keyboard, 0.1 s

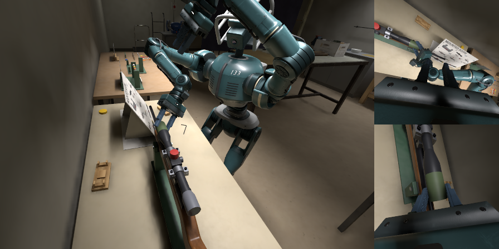R -73 413 600, -37 63 -69, -70 -67 -24, 42. L -18 120 651, -51 86 9, -45 -35 82, 30. Base. Camera 629, 4 55 83, 100 -7 0

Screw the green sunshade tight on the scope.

R> i3 l9 x10
